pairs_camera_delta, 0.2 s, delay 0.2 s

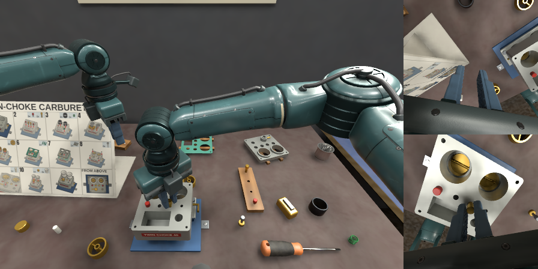R -78 157 438, -1 80 60, 77 -38 52, 12. L -230 8 499, 0 80 60, 64 46 -61, 22. Base. Head 0 37. Camera 519, 0 -80 -60

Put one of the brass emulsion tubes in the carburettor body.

R: position x=+0 y=+7 z=+5 grip=-3 | L: position x=+0 y=+0 z=+0 | base forward=+0 left=+0 turn_left=+0.0
